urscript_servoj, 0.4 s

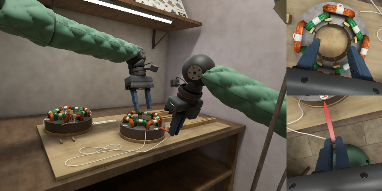R joints -10 3 -43 124 -15 -97 27, 435 81 920, 33 6 -94, 19 -98 0, 7. L joints 57 40 -84 106 81 -87 -104, 604 116 964, -34 -7 -94, -20 98 0, 50. Torso joints 930. Base. Camera -12 406 1115, 89 -42 -15, -42 -91 6
servoj([-0.1695, 0.0457, -0.7477, 2.1640, -0.2609, -1.6960, 0.4632]) # right
rq_move(239) # right
servoj([0.9978, 0.7051, -1.4595, 1.8528, 1.4168, -1.5198, -1.8161]) # left
rq_move(140) # left
set_torso([0.930])
set_base([0.000, 0.000, 0.0000])

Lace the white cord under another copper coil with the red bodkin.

servoj([-0.1697, 0.0471, -0.7463, 2.1621, -0.2591, -1.6928, 0.4629]) # right
rq_move(254) # right
servoj([0.9975, 0.7049, -1.4593, 1.8516, 1.4174, -1.5196, -1.8165]) # left
set_base([0.000, 0.000, 0.0001])
